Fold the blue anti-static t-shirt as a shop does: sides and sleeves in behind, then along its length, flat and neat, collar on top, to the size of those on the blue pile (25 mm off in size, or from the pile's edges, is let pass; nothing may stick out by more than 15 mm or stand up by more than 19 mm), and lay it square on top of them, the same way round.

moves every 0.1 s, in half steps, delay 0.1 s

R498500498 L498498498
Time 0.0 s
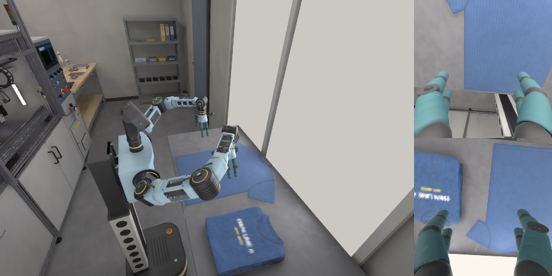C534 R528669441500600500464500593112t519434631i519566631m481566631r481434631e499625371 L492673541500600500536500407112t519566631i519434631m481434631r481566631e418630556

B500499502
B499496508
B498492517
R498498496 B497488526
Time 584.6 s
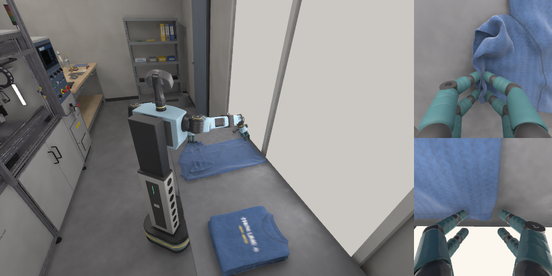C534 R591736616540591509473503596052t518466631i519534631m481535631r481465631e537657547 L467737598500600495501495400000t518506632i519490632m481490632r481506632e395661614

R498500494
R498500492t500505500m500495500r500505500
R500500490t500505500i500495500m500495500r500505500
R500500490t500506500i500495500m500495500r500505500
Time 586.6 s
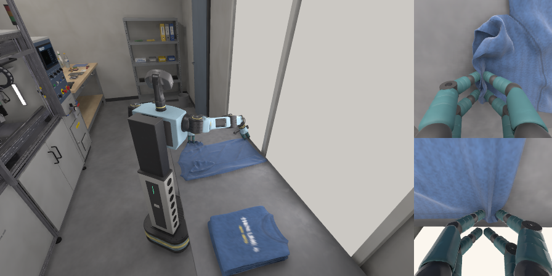C534 R592736611540591509473502596016t518497631i519529631m481508631r481492631e542655542 L467737598500600495501495400000t518506632i519490632m481490632r481506632e395661614

Rm500494500r500506500
Rm500493499r500507499
Rt500511494i500482495m500482490r500518490
Rt500521487i500466487m500468477r500532477
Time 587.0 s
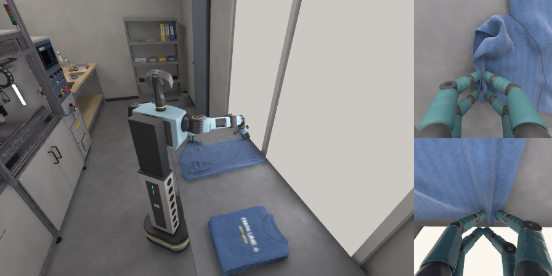C534 R592736611540591509473502596014t518499631i519529631m481506633r481494633e542655542 L467737598500600495501495400000t518506632i519490632m481490632r481506632e395661614

Rt500522485i500463483m500463471r500537471
Rt500515491i500474490m500470480r500530480
Rt500509495i500483495m500478487r500522487
hold
Rt500510494i500482494r500523486
Ri500483494r500522487
R498496498 L498496498
R498492496 L500488496
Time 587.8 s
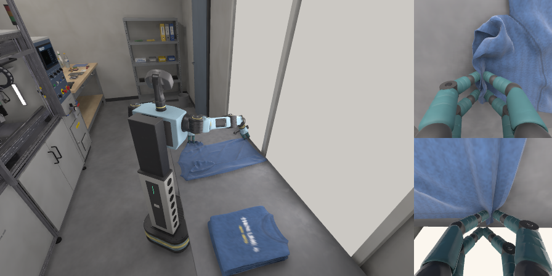C534 R592736611540591509473503596003t518503629i519523630m481505632r481495632e542655542 L467737598500600495501495400000t518506632i519490632m481490632r481506632e395661614

R498488496 L500478496500498500500
R498486496i500482494r500523486 L500470494
R498484494502500498500i500481494m500476486r500524486 L500464490502496500500
R500482494t500511493i500480493m500476485r500525485 L501460488
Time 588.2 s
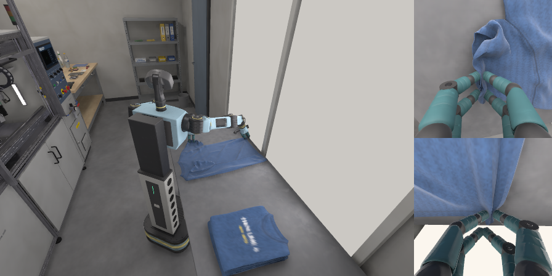C534 R593734611540591509473503596003t518503629i519523630m481505632r481495632e542654541 L467734597500600495502495400000t518506632i519490632m481490632r481506632e395660614

R500480492i500479492m500475484r500525484 L501458488502496500500
R500480492t500512492m500474483r500526483 L503458486
R500480492502500498500t500513492i500478492m500473483r500527483 L503456484502496500500
R498480490i500477491m500473482r500528482 L503454480502496500500
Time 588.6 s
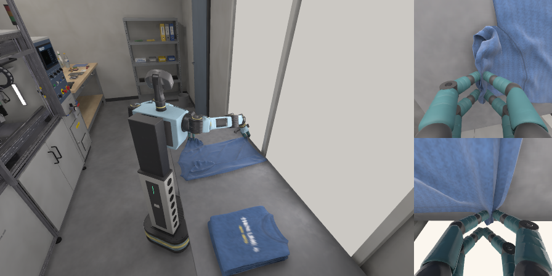C534 R593731610541591509473502596003t518503629i519523630m481505632r481495632e544652539 L468726595500600496504496400000t518506632i519490632m481490632r481506632e395656615

R498478490502502496500t500514491i500476490m500472481r500528481 L503454476504494500500
R499478486504502496500i500475490m500471481r500529481 L505452472
R499480486504500496500i500474489m500471480r500530480 L507452470502494502500
R501480484504500496500t500515490m500470479r500530479 L506452466502494502500
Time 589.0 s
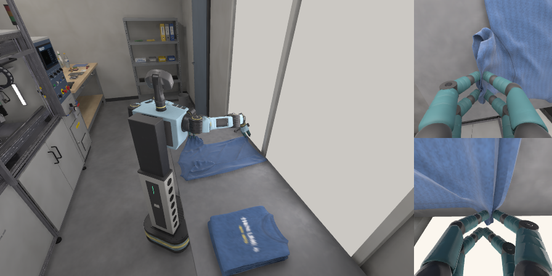C534 R593728608543590511474501597003t518503629i519523630m481505632r481495632e546650536 L469718591501600498507498400000t518506632i519490632m481490632r481506632e396653615

R499480484502500496500i500473489m500469479r500531479 L506454464502492502500
R499480482502500496500t500516489i500472488m500469478r500532478 L506456464504492500500
R501482482502500496500i500471487m500468477r500532477 L506460460502492500500
R501482482502500494500t500517488m500467476r500533476 L508460458502492500500
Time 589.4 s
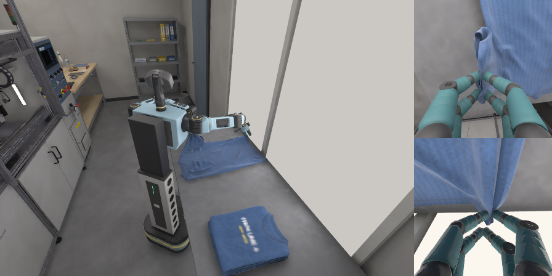C534 R594725606545588512474500596003t518504629i519522630m481505632r481495632e548648531 L471710585500600500511500401000t518506632i519490632m481490632r481506632e400649614

R503484480i500470486r500534475e505484484 L510462453500492500500
R501484480502500496500t501518488i500469486m500466475e507488486 L512464451500492500500
R501484480502500496500t501518487i500468485m500466474r500535474 L512468451498492500500
R501486480502500494500i500468484m500465473r500535473 L510472451500492500500
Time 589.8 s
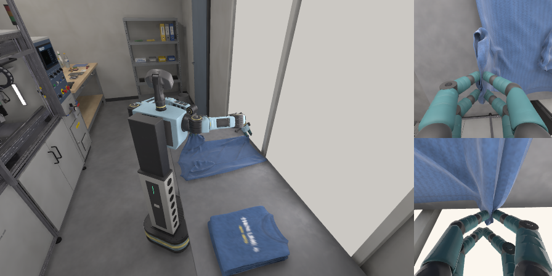C534 R595722603547587513474500596002t518504629i519522630m481505632r481495632e550645527 L473704577500600500516500401000t518506632i519490632m481490632r481506632e405646613

R503488478t500519486i500467483m500464472r500536472 L510476451500494500500
R503490478500500496500i500466483r500537471 L510480451500494500500
R501492478500500496500t500520486m500463471 L510484451500492500500
R501494480500500496500t500520485i500465482m500463470r500538470 L510488453500492498500
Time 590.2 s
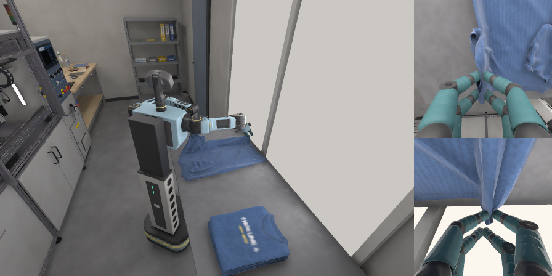C534 R595721599550586514473500596002t518504629i519522630m481505632r481495632e551645523 L475700569500600500520501402000t518506632i519490632m481490632r481506632e410645610

R501494482502500496500t500521485i500464481m500462469r500538469 L510490455498494498500
R501494482502500496500t501521484m500462468r500539468 L510490457498494498500
R501494482t501522484i500463480r500539467 L508492460500494500500
R501496484500500496500t500522483i500462479m500461466r500540466 L508492460500494500500
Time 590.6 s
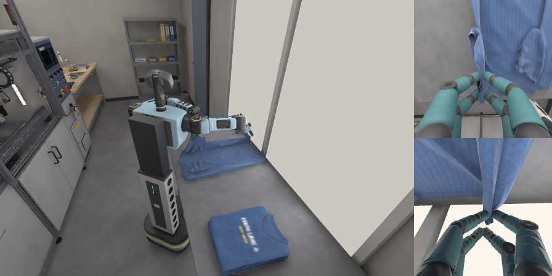C534 R596720596552584515473500596002t518504629i519522630m481504632r481495632e552644519 L478698561500600500525500403000t518506632i519490632m481490632r481506632e415644607

R501496486 L506494464500494500500
R501496486500500496500 L504496468
R499498488 L503498476
L501498484
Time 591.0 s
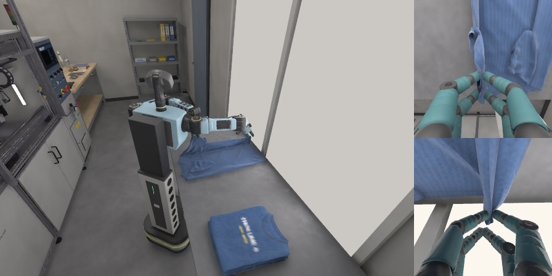C534 R597720594553583515473500596002t518504629i519522630m481504632r481495632e552644517 L479697555500600500528500404000t518506632i519490632m481490632r481506632e419644603

R498498496
hold
L496500500500498500500
hold
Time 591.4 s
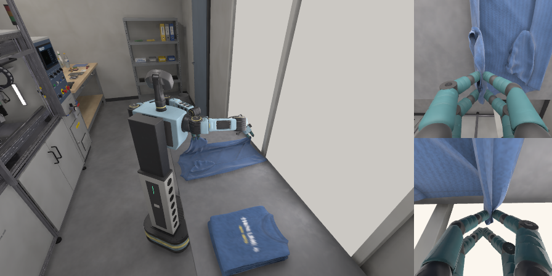C534 R597720593554583515473500596002t518504629i519522630m481504632r481495632e552644516 L480697554500600500528500404000t518506632i519491632m481490632r481506632e421644602

hold
hold
hold
hold
L496500500
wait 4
L496498500
R496498502 L496498502 B499499500
R496498504 L496498504 B498498500
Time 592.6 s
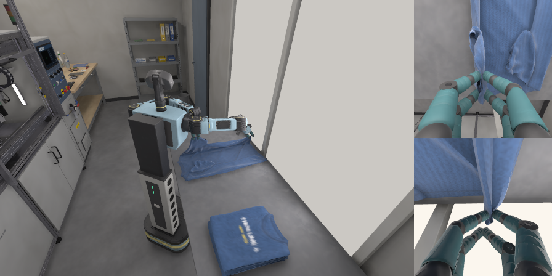C534 R597720593554583515473500596002t518504629i519522630m481504632r481495632e552644516 L479698554500600500528500404000t518506632i519491632m481490632r481506632e420644603

R494498506 L494498506 B497498500
R494496510 L494498508 B496497500
R493496514 L493498512 B495496500
R493496516 L493500516 B493495500
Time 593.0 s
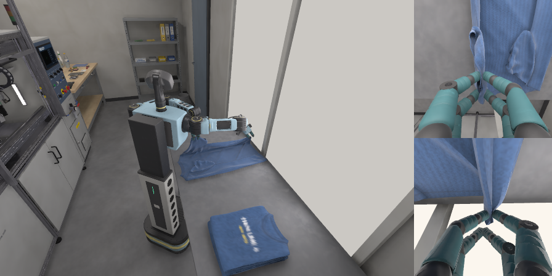C534 R597720593554583514473500596002t518504629i519522630m481504632r481495632e553644515 L479697554500600500528500404000t518506632i519491632m481490632r481506632e420644602

R493498518 L493500520 B492495500
R491498520 L491500522 B492494500
R489498525 L489498525 B491493500
R489498529 L489498529 B490493500
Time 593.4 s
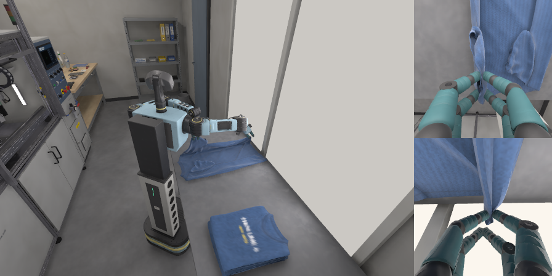C534 R597720592554583515473500596002t518504629i519522630m481504632r481495632e553644515 L479697553500600500528500404000t518506632i519491632m481490632r481506632e419644600

R489498529 L489498529 B490492500
R487496531 L487500531 B489491499
R488498533 L488500533 B488491499
R488498535 L488500533 B488491500
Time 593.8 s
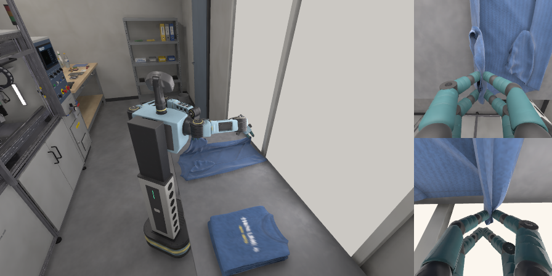C534 R597720592554583514473501596002t518504629i519522630m481504632r481495632e553645514 L479697553500600500528500404000t518506632i519491632m481490632r481506632e417644597

R486496535 L486498535 B488491500
R486496537 L486498539 B487490500
R486498537 L488498539 B486490500
R486498537e480500543 L488500537 B486490500
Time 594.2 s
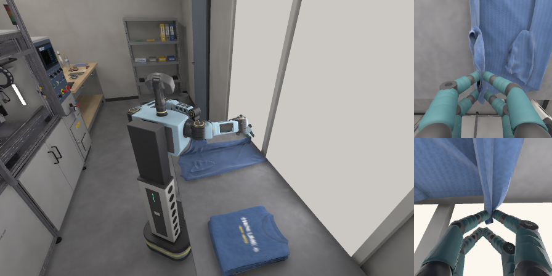C534 R597720592554583514474501596002t518504629i519522630m481504632r481495632e553646514 L479697553500600500528500404000t518506632i519491632m481490632r481506632e414644593

R486498537 L488500537 B487490500
R486496539502500498500 L486500539 B487490500
R486498541 L486498541 B487490500
R488498539 L486498539 B487490500
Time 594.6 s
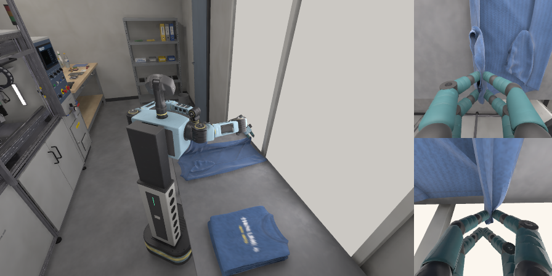C534 R597720592554583514474500596002t518504629i519522630m481504632r481495632e551646514 L480698553500600500528500404000t518506632i519491632m481490632r481506632e412644588

R488496535 L488498537 B487490500
R488496535 L488500535 B488491499
R486496533t501522483 L488500533 B488492499
R486498533 L488500533 B489492500
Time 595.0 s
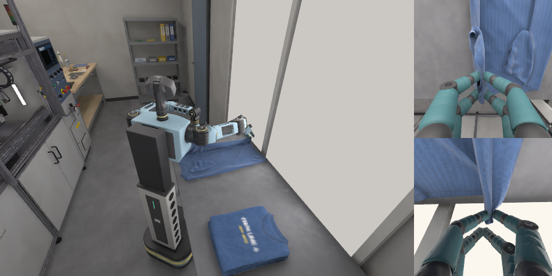C534 R598720592554583515474500597002t518504629i519522630m481504632r481495632e549648513 L480697553500600500528500404000t518506632i519491632m481490632r481506632e409643583

R487496531 L487498531 B489492500
R489498529 L489498529 B490492500
R491498524 L491498526 B491493500
R491498522 L491498522 B492494500
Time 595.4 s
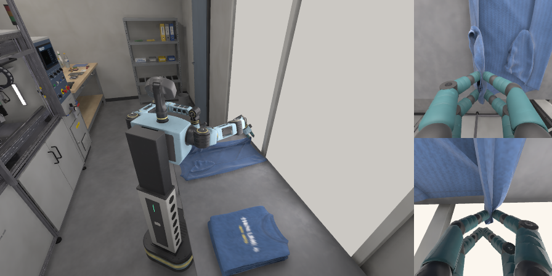C534 R597720592554583515474500596002t518504629i519522630m481504632r481495632e546650513 L479697553500600500528500404000t518506632i519491632m481490632r481506632e408643579

R489496521 L491500522 B493495500
R489496519 L491500518 B494495500
R491498514 L493500516 B495496500
R494498510 L495498512 B496497500
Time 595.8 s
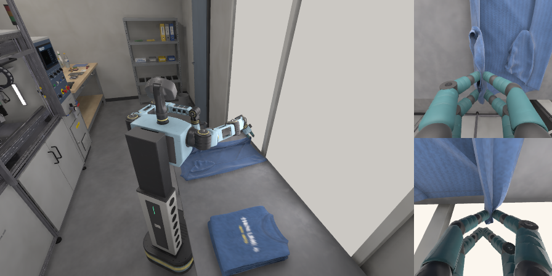C534 R597720592554583515474500596002t518504629i519522630m481504632r481495632e542652514 L479697553500600500528500404000t518506632i519491631m481490632r481506632e406643576

R494498506 L494498508 B497497500
L494498506 B497498500
hold
R494496498
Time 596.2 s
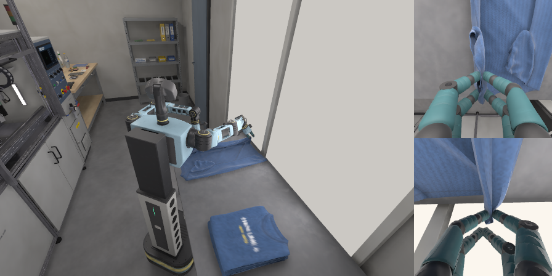C534 R597720592554583515474500596002t518504629i519522630m481504632r481495632e539653515 L479697553500600500528500404000t518506632i519491631m481490632r481506632e406643574

hold
hold
hold
hold
